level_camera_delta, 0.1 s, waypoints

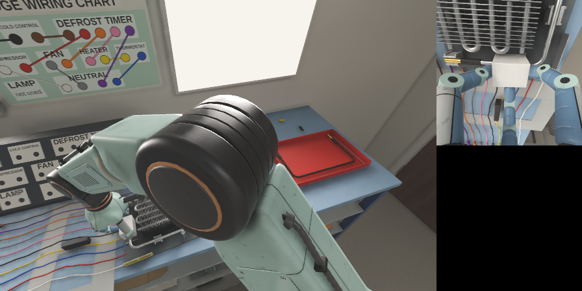R -285 561 248, -2 100 3, -8 3 -100, 38, tips 0 -33 147, 30 20 147, -11 7 141. Base. Camera 633, 0 69 72, 100 0 0

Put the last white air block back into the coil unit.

R500513500503500501485t500513495i487483494m501499499 B500500500
